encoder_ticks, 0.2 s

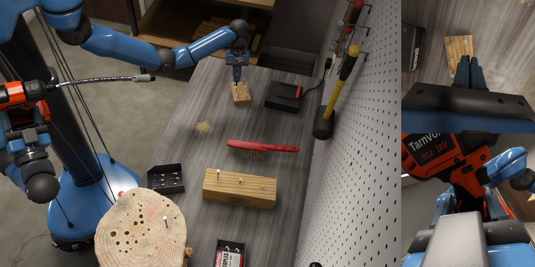R joints -23 46 82 156 -108 3, 404 17 554, -86 4 50, -16 92 -36, 60. L joints 84 45 64 13 -112 67, 185 791 123, 21 -8 -98, -54 -84 -5, 7. Torso joints 738. Base. Camera 1134 203 1214, -55 24 -80, 42 91 -2
1781,2573,2976,3827,820,2080,60,3009,2560,2779,2201,775,2816,7,738,0,0,2048

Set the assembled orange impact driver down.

1779,2574,2981,3831,824,2074,50,3015,2550,2793,2319,760,2887,0,739,0,0,2048
